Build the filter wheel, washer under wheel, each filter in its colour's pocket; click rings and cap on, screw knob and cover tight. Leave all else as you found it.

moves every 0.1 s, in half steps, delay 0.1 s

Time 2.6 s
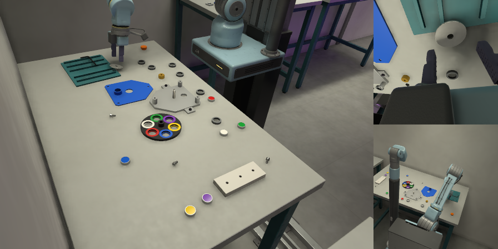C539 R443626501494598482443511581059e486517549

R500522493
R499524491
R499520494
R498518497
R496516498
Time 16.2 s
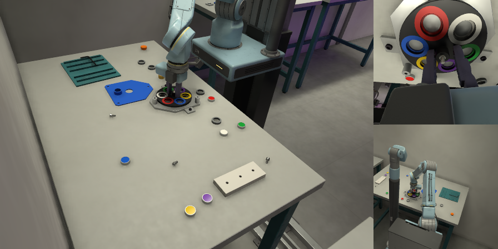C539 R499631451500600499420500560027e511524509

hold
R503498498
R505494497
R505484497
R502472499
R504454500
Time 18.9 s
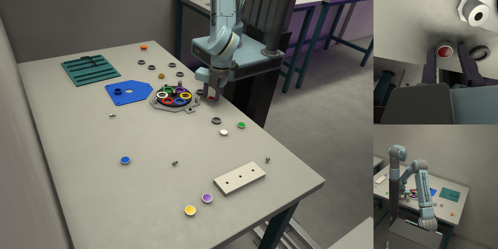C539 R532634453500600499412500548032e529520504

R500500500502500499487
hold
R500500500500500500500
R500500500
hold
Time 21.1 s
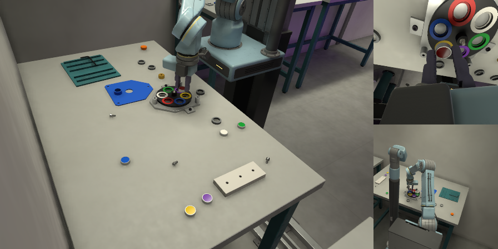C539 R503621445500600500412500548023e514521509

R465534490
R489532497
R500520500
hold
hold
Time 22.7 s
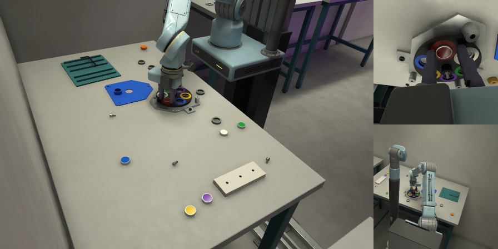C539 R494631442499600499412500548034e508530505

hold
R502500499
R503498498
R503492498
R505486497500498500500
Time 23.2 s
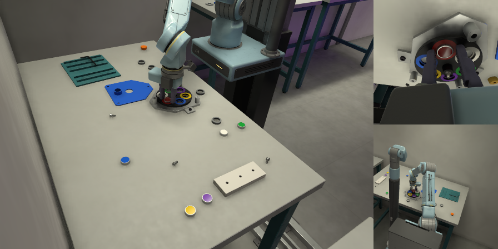C539 R495630442499600499412500548030e508529505

R520480486500486500500
R540478473502474499503
R562480455502458499500
R577486445500446500500
R586492437499440498500
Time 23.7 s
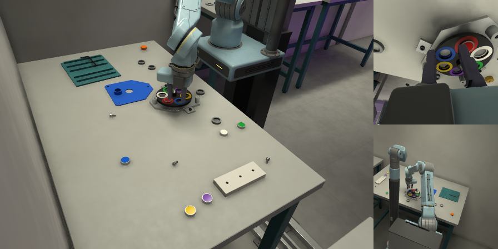C539 R505625434500600500403500525033e512529503

R586498437500438500500
R585504440500440500500
R589508438500440500500
R580512443500444500500
R569518451500452500500
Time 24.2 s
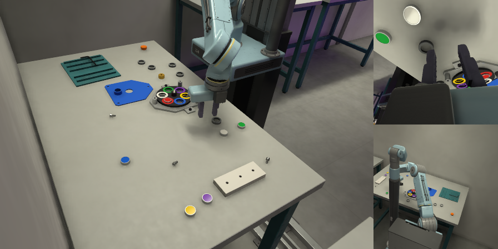C539 R529626418500600500405500468033e522538492

R549520465499466498500
R528520480499480498500
R509512492
R503504498
hold
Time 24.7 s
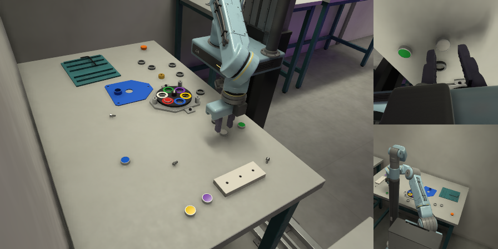C539 R538630411501600500415500448033e528547485

hold
R503508501
R505516504
R504518502499500503500
R500514500
R499512498500500500500
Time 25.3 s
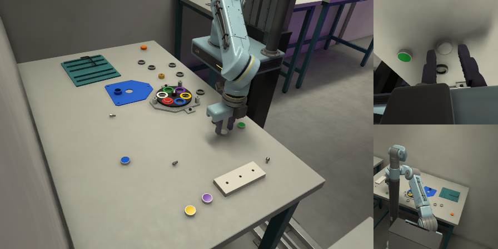C539 R539632411500600500415500448033e529547485

R496508498
R497504499
hold
R500500500500500500486
hold
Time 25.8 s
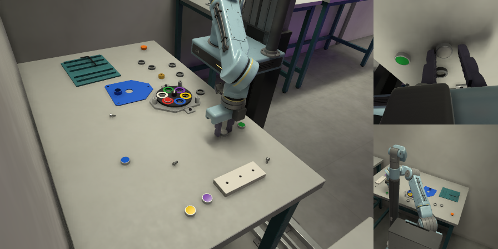C539 R538634411500600500415500448033e529549484

hold
hold
hold
hold
R500500500500500500490
hold
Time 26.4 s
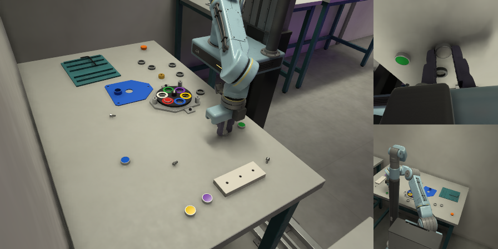C539 R538634411500600500415500448024e529549484

hold
hold
hold
R500482500
R498460501
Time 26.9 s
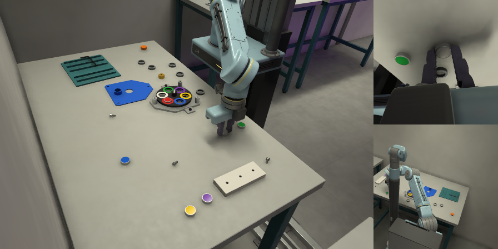C539 R538634411500600500415500448023e529549484

R488438511
R473432522
R450450542e459448542
R433476559
R423490567
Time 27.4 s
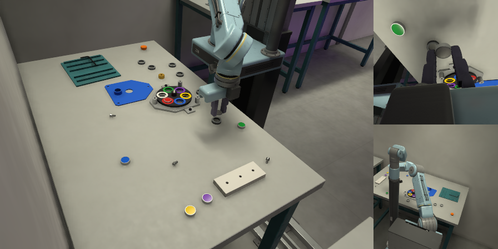C539 R530620418500600499415499448023e525538491

R423494567
R423496567
R421498568
R423496567
R422498565
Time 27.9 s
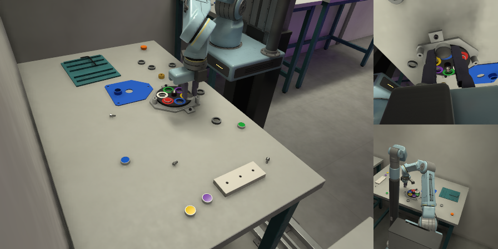C539 R511619434500600499415500448023e511527505

R422498565
R425504566
R440522553
R462542534
R481544515
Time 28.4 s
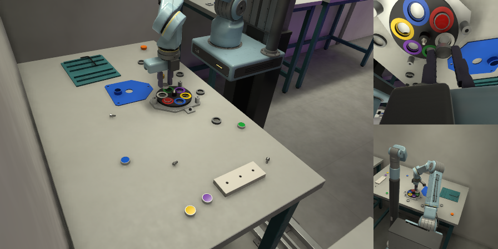C539 R491622452500600499415500448023e501523518

R494534506
R498518501
hold
hold
hold
R502506499
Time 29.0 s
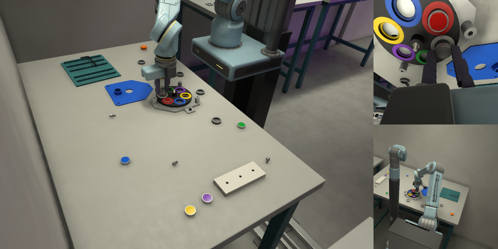C539 R489628454500600500415499448023e498526517

R502514499
R500516500
R500512500
R500506500
hold
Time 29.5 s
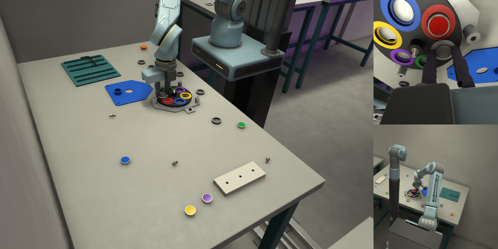C539 R489631453500600500415500448023e498527516

hold
R500502500499500498510
R500502500499500498507
hold
hold
hold
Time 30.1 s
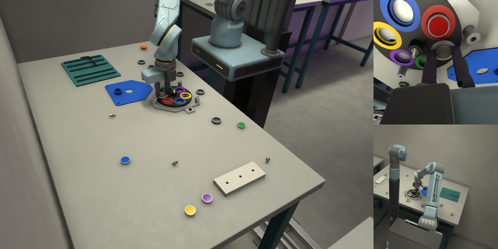C539 R489631453500600499415500448023e497527516

hold
R500500500
R504498502
R504494502
R503490501
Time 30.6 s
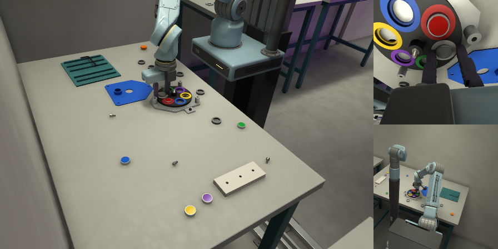C539 R489631454500600499415500448030e497527516

R500476500e502492511
R502458499e505482518
R520450491e517478509
R553460472
R577478458
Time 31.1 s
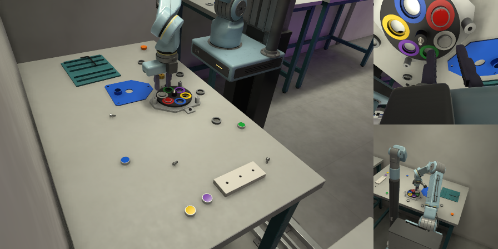C539 R491622453500600499415500448030e499523519

R588490452501500502500
R590496453
R592500452
R590500453
R592500452
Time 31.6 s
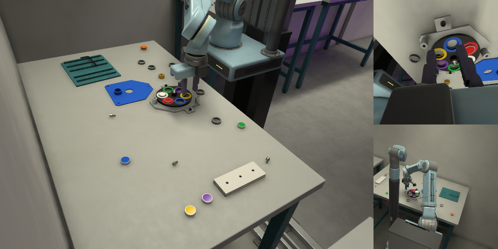C539 R515619441500600499415499448030e512523509

R590500453
R589502451
R592504452
R592506452
R577516458
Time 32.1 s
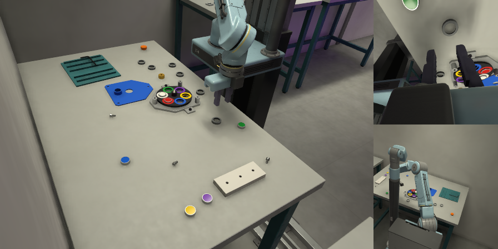C539 R540620428500600500415500448030e526529497

R557538470
R534548483
R514540492
R502524499
R498512501
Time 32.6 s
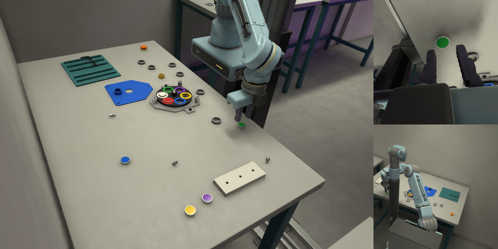C539 R553628420500600500415500448030e534537489

hold
hold
R504508502
R505516504
R504520502
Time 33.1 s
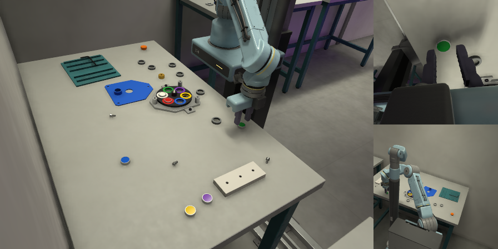C539 R554631421500600499415500448030e534538489

R500516500
R499512498e493510495
R497508499
R497504499
hold
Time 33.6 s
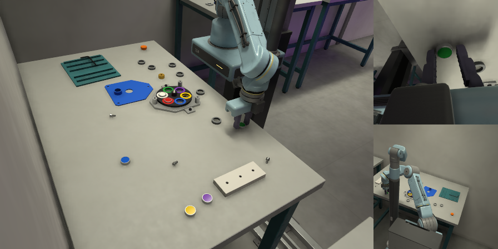C539 R553634421500600499415500448030e533540487

R499498498500500500489
hold
R500500500
hold
hold
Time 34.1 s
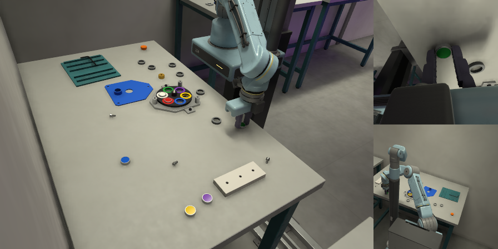C539 R553634421500600499415500448024e533540487

hold
R500500500500500500490
hold
hold
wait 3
R500480500
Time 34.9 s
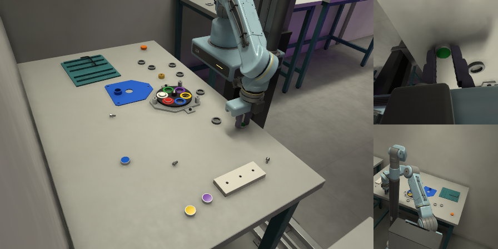C539 R553634421500600499415500448023e533540487

R495460503
R473448518
R449450536500502500500
R429464550500506500500
R420482557502506499500
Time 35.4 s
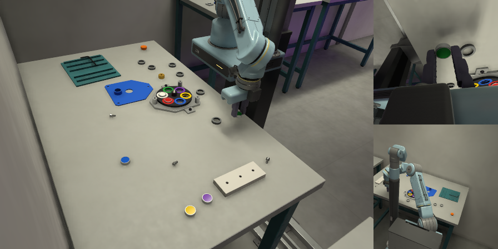C539 R547624425500600499414499449023e530532493

R413490561502506499500
R411490562500506500500
R413490561500504500500
R412492560500504500500
R414492559500506500500
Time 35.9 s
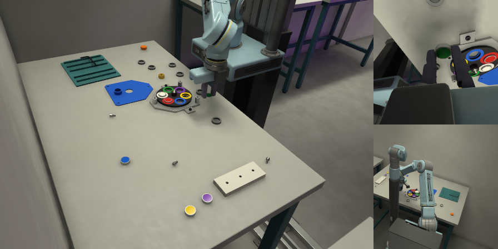C539 R524621441500600499412500453023e517522507

R413492561500506500500
R413494561501506502500
R416500559501506502500e458490547
R433518548500504500500e459504533
R448536534
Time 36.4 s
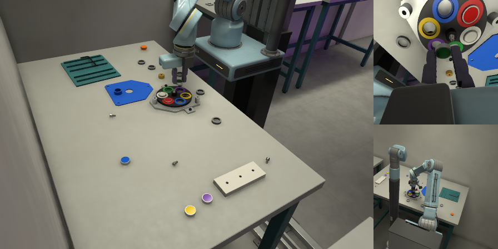C539 R501619457499600499409499458023e506517521

R475542517502502499500
R493534504
R500520500
hold
hold
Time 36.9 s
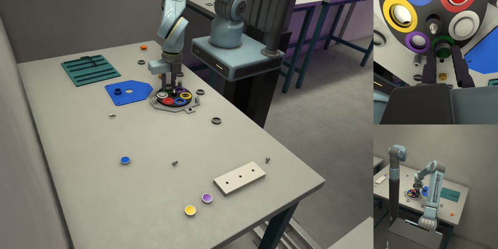C539 R494628462500600500409500460023e500521521

hold
R500508500498500501500
R500514500
R500514500
R500512500
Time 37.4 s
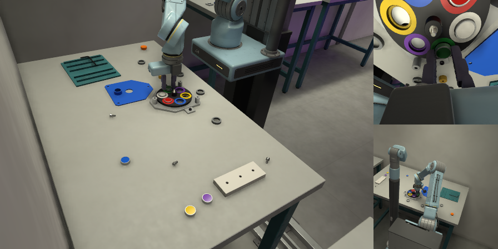C539 R494630462500600499409499460023e500521520

hold
R500502500
hold
hold
hold
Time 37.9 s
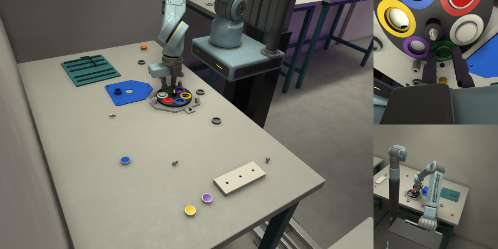C539 R494631462500600499409499460023e500522519

hold
hold
hold
hold
hold
hold
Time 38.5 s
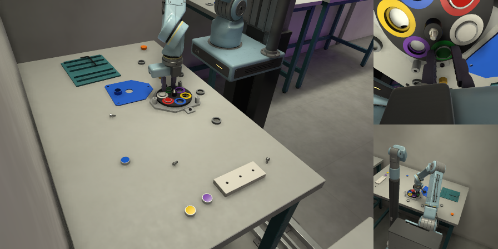C539 R494631462500600499409499460023e500522520

hold
hold
R500500500499500498510
R500500500499500498507
R500500500500500500500
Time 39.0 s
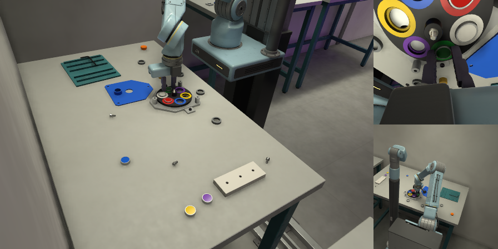C539 R494631462500600499409500460025e499522520

hold
hold
R503498501
R505496501
R505492501
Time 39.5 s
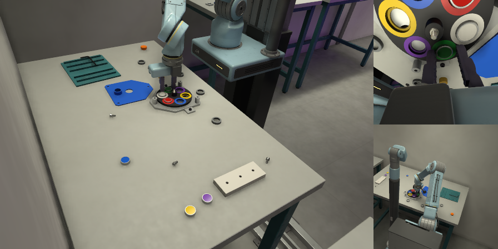C539 R494631462500600499408500460030e500522520

R501484502
R500470500
R499462498
R500464500
R500474500
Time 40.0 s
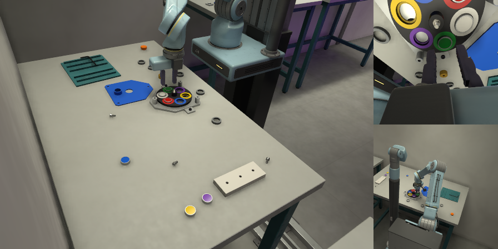C539 R495624462500600499409499460030e501519522

R500488500
hold
hold
B500501500
B500505500
B500513500
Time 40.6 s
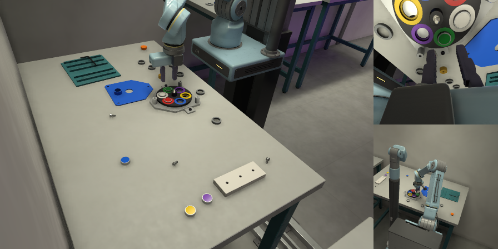C539 R495621462500600499408500460030e502517524

B500522500
B500529500
B500537500
B500543500
B500550500
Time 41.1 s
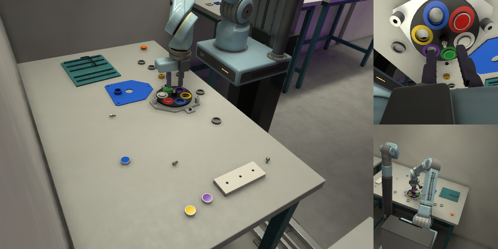C539 R501621451500600499409500460030e509517513

B500555500
B500560500
B500563500
B500565501
B500568501
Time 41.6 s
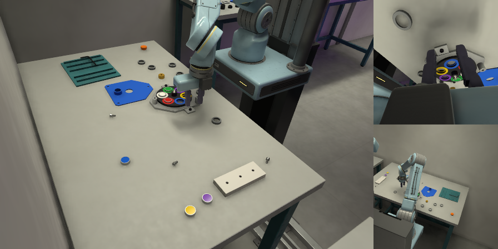C539 R518621425500600499409500460030e525517487

B500568500
B500568500
B500567500
B500565500
B500561500
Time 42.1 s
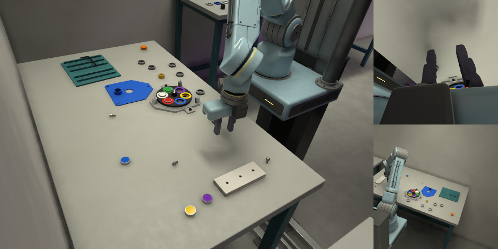C539 R537621393500600499409500459030e544517455

B500557500
B500552500
B500548500
B500541500
B500534500
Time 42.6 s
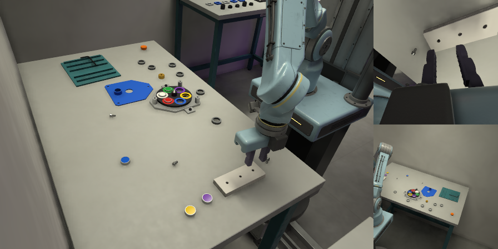C539 R553621367500600499409500459030e560517429

B500526500
B500519500
B500511500
hold
hold
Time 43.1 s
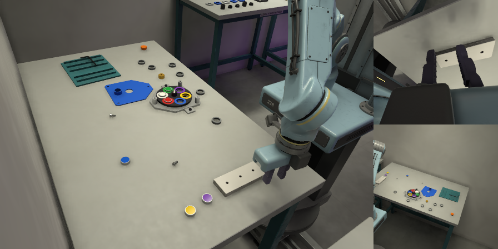C539 R560621356500600499409500459030e567517418

hold
hold
hold
R484492504500500500503
R464486509500502500503
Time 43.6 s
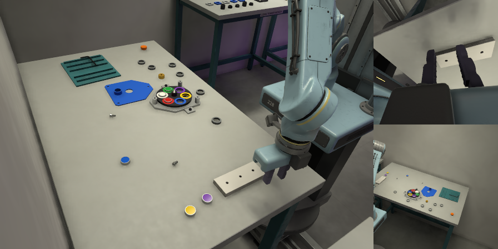C539 R560621356500600499409500459030e567517418

R436484516500504500500
R415490521500504500500
R405494522500504500500
R401496524500504500500
R401500524500504500500
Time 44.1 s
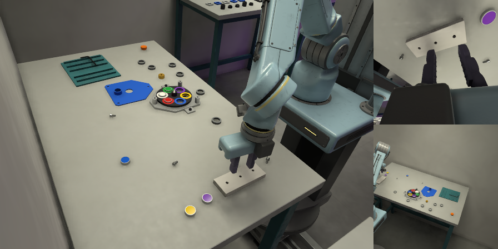C539 R539618361500600499407500462033e560518423

R401504524500504500500
R399504525500504500500
R401504524500504500500
R399506525501504502500
R403510523501504502500
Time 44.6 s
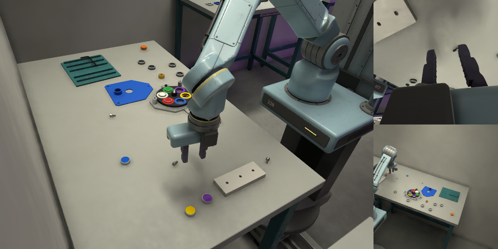C539 R512619368500600499406500466033e549526429

R400512523500504500500
R400514523500504500500
R401516524500504500500
R406520524498504501500
R413526522499504503500
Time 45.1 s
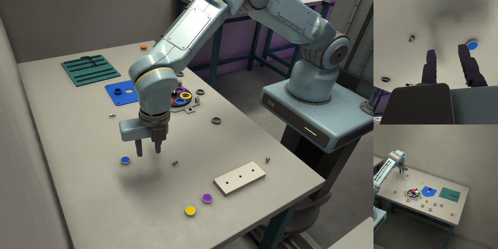C539 R485622374500600500405500469033e538540430

R428530518501504502500
R450530510
R473526506
R489514502
hold
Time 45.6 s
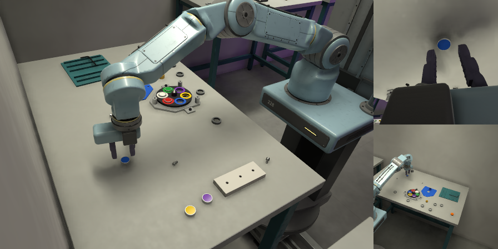C539 R471630378500600500404500471033e531556428

hold
hold
R504508500
R507516500
R505518501
R500516500
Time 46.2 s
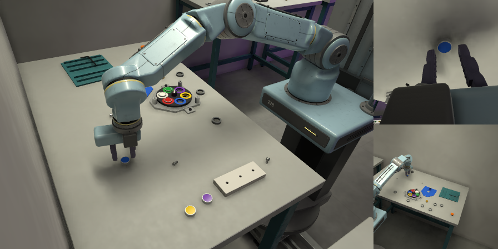C539 R471631378499600500404499472033e531556428

R497512499
R497508499
hold
hold
R500500500500500500486
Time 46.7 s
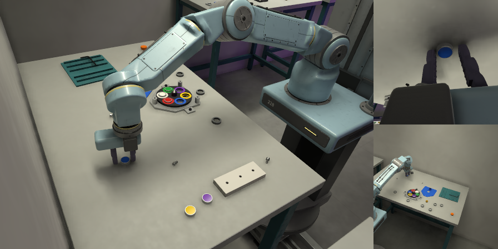C539 R471634378499600500404499472033e531558428

hold
hold
hold
hold
hold
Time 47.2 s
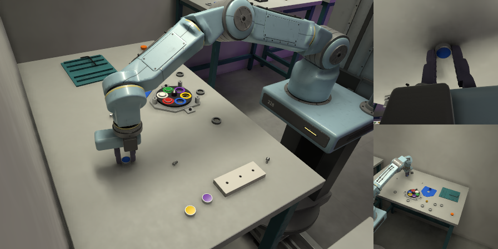C539 R471634378499600500404499472024e531558428

R500500500500500500490
hold
hold
hold
hold
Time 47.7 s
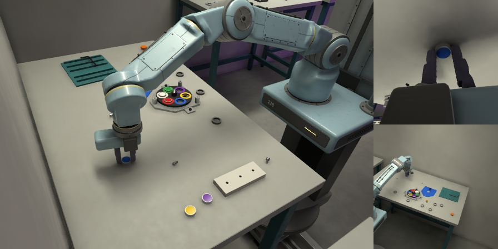C539 R471634378499600500404499472023e531558428

hold
R504486511500510500500
R512472525500522500500
R525464552500542500500
R538468575500562500500e518410559
R543474591500574500500e523410565
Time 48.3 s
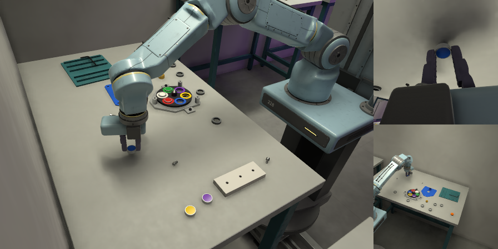C539 R475629386499600500400499495023e532549433

R546482591502576499500
R546488591502576499500
R547488593500576500500
R547492593500578500500
R547496593502578499500
